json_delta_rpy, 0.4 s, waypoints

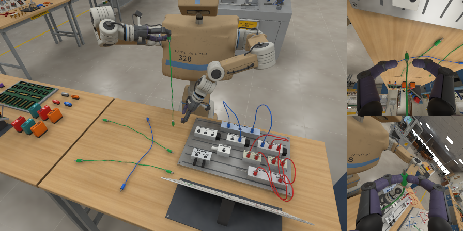R 355 -86 528, -42 89 -20, 64 44 63, 7, tips 0 -13 130, 0 10 130. L 394 -37 123, 1 -47 -89, 100 5 -2, 30, tips 0 23 131, 0 -23 130. Base. Camera 1178 94 871, -72 -16 -68, -18 98 -4

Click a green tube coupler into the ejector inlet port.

{"right": {"position": {"x": 0.0, "y": -0.5, "z": 0.1}, "grip": 0.00, "thumb": {"thumb_x": 0.0, "thumb_y": 15.9, "thumb_z": -11.9}, "index": {"index_x": 0.0, "index_y": -22.5, "index_z": -15.7}}, "left": {"position": {"x": 6.0, "y": -51.9, "z": -47.6}, "rotation": {"roll": -0.4, "pitch": -0.2, "yaw": 0.5}, "grip": 0.24, "thumb": {"thumb_x": 0.0, "thumb_y": 0.6, "thumb_z": -0.5}, "index": {"index_x": 0.0, "index_y": -0.3, "index_z": 0.0}}}
